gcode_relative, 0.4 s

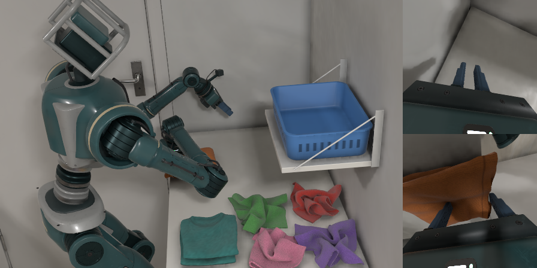R 349 93 785, 18 33 -93, -89 46 -1, 86. L 606 156 893, 61 -18 -77, -29 -96 0, 20. Base. Camera -361 -1506 1845, 40 78 -48, 87 -49 -8

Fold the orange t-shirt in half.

T1 G91 G1 X6.7 Y-6.9 Z43.1 A-2.0 B1.4 C0.0 S85.9
